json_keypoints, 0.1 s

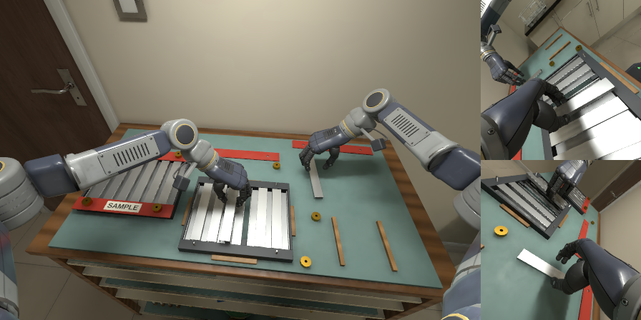R 580 -280 922, 0 0 -100, 12 99 0, 37, tips 15 21 124, 24 73 126, 7 73 125, -9 40 66, -21 39 60. L 475 -14 921, 0 0 -100, 19 98 0, 21, tips 15 -27 125, 24 -63 126, 7 -63 126, -10 -43 56, -22 -42 51. Base. Camera 115 -7 1455, 69 -5 -72, -8 -100 0
{"right": {"points": [579.6, -279.6, 1041.9, 576.1, -308.1, 921.9, 583.0, -251.2, 921.9], "thumb": [15.3, 20.6, 124.5], "index": [24.1, 72.8, 125.9], "middle": [6.7, 73.1, 125.2], "ring": [-9.5, 40.2, 65.8], "little": [-21.3, 39.2, 59.6]}, "left": {"points": [475.7, -13.5, 1041.5, 479.0, 6.6, 921.5, 471.3, -33.9, 921.5], "thumb": [14.9, -26.9, 124.7], "index": [24.0, -62.9, 126.4], "middle": [6.5, -63.4, 125.5], "ring": [-10.0, -43.4, 55.7], "little": [-22.0, -42.1, 50.8]}, "base": [0.0, 0.0, 0.000]}

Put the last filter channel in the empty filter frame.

{"right": {"points": [579.7, -279.5, 1039.4, 576.2, -308.0, 919.4, 583.1, -250.9, 919.5], "thumb": [15.5, 20.3, 124.5], "index": [24.1, 72.9, 125.9], "middle": [6.7, 73.2, 125.2], "ring": [-9.5, 40.4, 65.8], "little": [-21.2, 39.2, 59.6]}, "left": {"points": [477.3, -14.0, 1039.3, 479.1, -1.7, 919.2, 474.3, -27.5, 919.4], "thumb": [16.0, -40.9, 121.0], "index": [23.4, -55.6, 123.9], "middle": [6.4, -57.0, 123.6], "ring": [-10.1, -43.6, 55.5], "little": [-21.6, -42.1, 50.7]}, "base": [0.0, -0.1, 0.000]}
